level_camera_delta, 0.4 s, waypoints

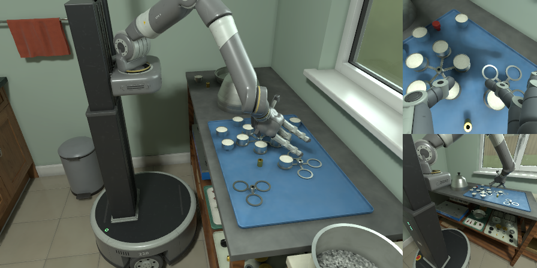R 275 632 969, 42 79 45, 74 -1 -68, 63, tips 0 -44 175, 30 121 160, 0 42 178, -30 122 160. Base. Camera 1508, -1 54 84, 100 2 0

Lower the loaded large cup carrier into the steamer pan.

R464510593487504513501t500499500i500504496m500500500r500503497 B500500500
